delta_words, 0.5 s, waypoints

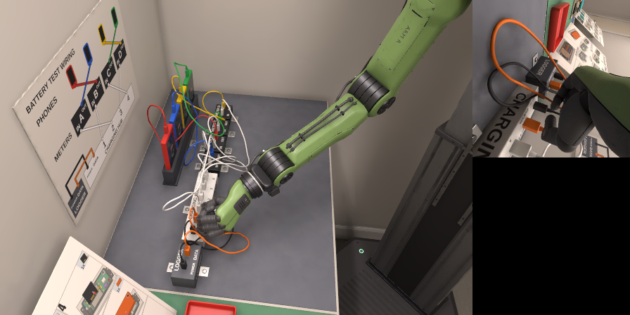R -92 756 516, -90 42 13, -13 2 -99, 2, tips 18 34 107, 18 60 108, 6 43 74, -10 41 66. Base. Camera 824, 0 73 69, 100 0 0

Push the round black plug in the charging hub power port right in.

R left 3 near 15 tipaway 0 open 1t500500500i500500500m500500500r500500500 B500500500
